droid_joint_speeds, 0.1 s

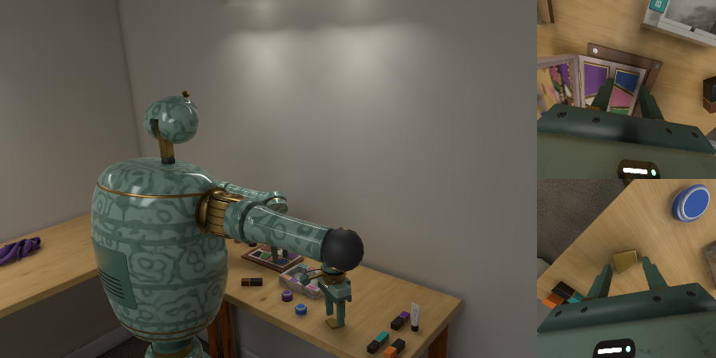R joints 80 86 -106 127 -135 76 50, 309 -384 26, 0 0 -100, 42 91 0, 52. L joints 78 6 -90 77 -141 100 132, 481 -19 32, 2 0 -100, -100 -1 -2, 44. Torso joints 313. Base. Camera -635 -1083 837, 68 67 -31, 68 -73 -7

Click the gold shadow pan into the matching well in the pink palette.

[-0.05, -0.03, -0.02, -0.04, -0.02, -0.07, 0.04, 0.52, -0.01, 0.02, 0.03, -0.01, 0.04, 0.00, -0.04, 0.96, 0.000, 0.000, 0.000, 0.00]
